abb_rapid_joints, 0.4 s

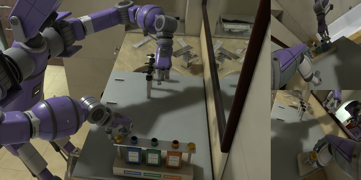R joints 134 47 -113 115 95 -39 1, 469 -63 182, 0 -1 -100, 43 90 -1, 34, tips 15 22 124, 24 72 126, 6 71 125, -10 40 66. L joints 129 60 -92 95 118 -68 -37, 519 204 277, 0 1 -100, -35 94 1, 32, tips 16 -15 109, 16 -79 109, 6 -44 74, -10 -40 66. Torso joints 413. Base. Camera 826 -669 921, -34 72 -60, 90 43 0
T_ROB_R: MoveAbsJ [133.7,47.0,-113.2,115.2,94.5,-39.0,0.8], vmax, fine, tool0;
T_ROB_R: g_MoveTo 34.4;
T_ROB_R: Set_thumb [15.1,22.1,124.1];
T_ROB_R: Set_index [24.1,71.7,125.7];
T_ROB_R: Set_middle [5.8,71.4,125.0];
T_ROB_R: Set_ring [-10.3,39.8,65.7];
T_ROB_L: MoveAbsJ [129.4,59.7,-92.2,94.6,118.2,-67.5,-37.4], vmax, fine, tool0;
T_ROB_L: g_MoveTo 32.0;
T_ROB_L: Set_thumb [15.8,-14.6,108.6];
T_ROB_L: Set_index [15.6,-79.4,108.9];
T_ROB_L: Set_middle [6.2,-43.7,74.5];
T_ROB_L: Set_ring [-10.0,-40.1,66.0];
Set_torso [413.0];
Set_base [0.0,0.0,0.0];

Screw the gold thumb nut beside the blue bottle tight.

T_ROB_R: MoveAbsJ [117.9,40.5,-93.8,95.1,121.5,-66.1,-61.1], vmax, fine, tool0;
T_ROB_R: g_MoveTo 34.7;
T_ROB_R: Set_thumb [14.4,21.9,124.2];
T_ROB_R: Set_index [24.1,71.3,125.7];
T_ROB_R: Set_middle [5.8,71.5,125.0];
T_ROB_L: MoveAbsJ [129.3,59.7,-92.2,94.5,118.2,-67.5,-37.5], vmax, fine, tool0;
T_ROB_L: g_MoveTo 32.2;
T_ROB_L: Set_thumb [15.7,-14.5,108.7];
T_ROB_L: Set_index [15.4,-79.3,108.6];
T_ROB_L: Set_middle [6.1,-43.7,74.4];
T_ROB_L: Set_ring [-10.0,-40.1,65.3];
